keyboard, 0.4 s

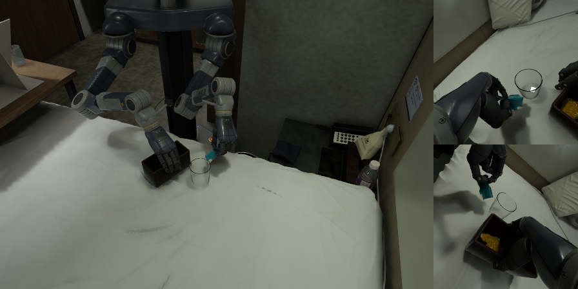R -166 771 746, 0 100 1, 69 1 -72, 78, tips 15 2 125, 22 100 126, 4 90 126, -13 93 122, -27 96 107. L 5 743 755, -27 96 -12, -40 0 92, 0, tips 17 -35 106, 19 -53 109, 7 -44 67, -10 -41 59, -22 -40 54. Base. Camera 1481, 1 68 73, 100 -1 0

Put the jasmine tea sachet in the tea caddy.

R> a25 f1 s29 q18 l1 x15 L> d10 r19 w4 q6 l1
